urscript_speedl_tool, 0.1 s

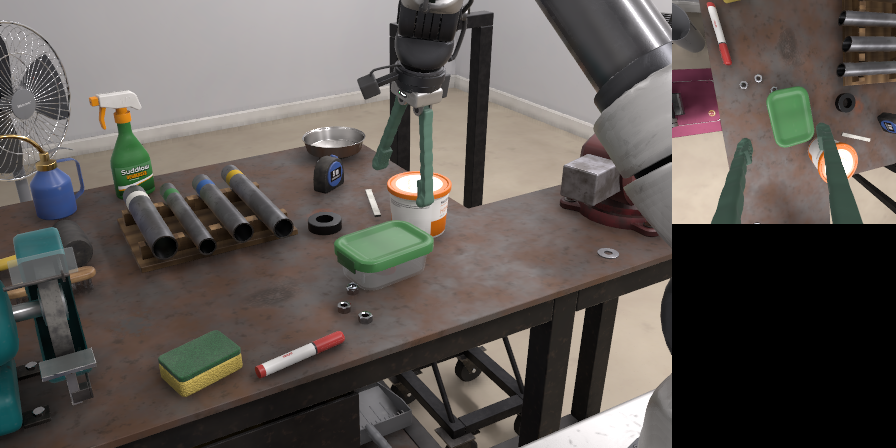R 84 411 976, -12 98 18, -53 -21 82, 96. Camera 593, -2 44 90, 100 4 0

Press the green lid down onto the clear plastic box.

speedl(in_tool([-0.006, -0.006, -0.002, 0.00, 0.00, 0.00]), a=5)
rq_move(0)
